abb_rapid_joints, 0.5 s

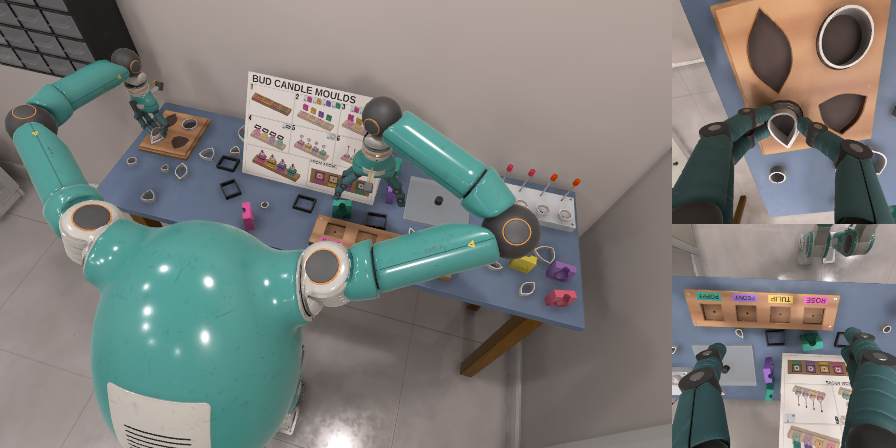R joints 130 103 -67 133 124 -101 -27, 332 -280 211, 0 0 -100, 0 100 0, 126, tips 0 -75 146, 12 74 147, -12 74 147. L joints 108 80 -81 74 -79 84 -90, 590 414 43, -1 0 -100, -30 -95 1, 25, tips 0 22 145, 12 -19 147, -12 -22 146. Torso joints 364. Base. Camera -233 -288 929, 55 8 -83, 18 -98 3
T_ROB_R: MoveAbsJ [130.1,103.4,-67.3,133.1,124.0,-100.9,-26.7], vmax, fine, tool0;
T_ROB_R: g_MoveTo 126.1;
T_ROB_R: Set_thumb [0.0,-74.9,145.6];
T_ROB_R: Set_index [11.5,73.6,146.7];
T_ROB_R: Set_middle [-11.5,73.6,146.7];
T_ROB_L: MoveAbsJ [107.6,79.8,-81.3,73.7,-79.5,84.3,-89.7], vmax, fine, tool0;
T_ROB_L: g_MoveTo 25.4;
T_ROB_L: Set_thumb [0.0,22.0,145.2];
T_ROB_L: Set_index [11.5,-19.4,146.6];
T_ROB_L: Set_middle [-11.5,-21.6,146.4];
Set_torso [364.1];
Set_base [0.0,0.0,0.0];

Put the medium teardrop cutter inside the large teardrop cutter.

T_ROB_L: MoveAbsJ [107.6,79.8,-81.2,73.7,-79.5,84.4,-89.7], vmax, fine, tool0;
T_ROB_L: g_MoveTo 32.6;
T_ROB_L: Set_thumb [0.0,26.2,145.5];
T_ROB_L: Set_index [11.5,-23.6,146.7];
T_ROB_L: Set_middle [-11.5,-25.6,146.5];
Set_base [-0.1,-0.2,0.0];
